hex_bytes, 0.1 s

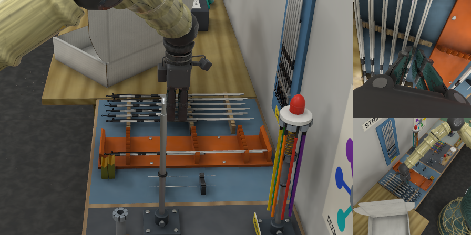R 22 772 1226, 0 100 0, 5 0 -100, 13. Camera 820, 2 54 84, 100 -3 0

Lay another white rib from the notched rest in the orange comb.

7FA7F7826800800800E2A
